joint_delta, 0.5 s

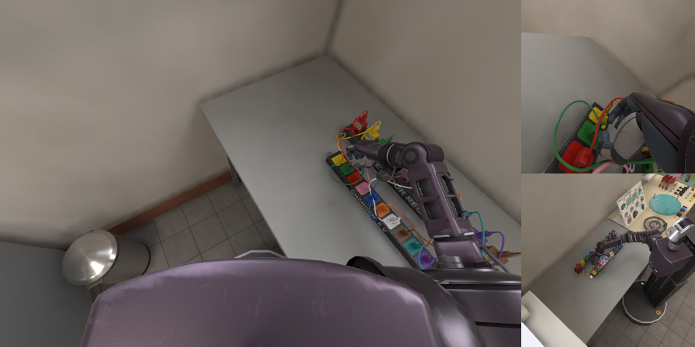R joints 0 43 1 101 62 -63 -25, 443 -294 863, 2 7 -100, 87 48 6, 6, tips 14 26 91, 15 53 92, 6 36 62, -8 34 53, -18 33 48. Torso joints 733. Base. Head 0 63. Camera 113 -3 1434, 45 0 -89, 0 -100 0

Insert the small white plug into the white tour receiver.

R461541549578525467548499t501501500i500500500m500500500r500500502l500500501 B500500500 E501500
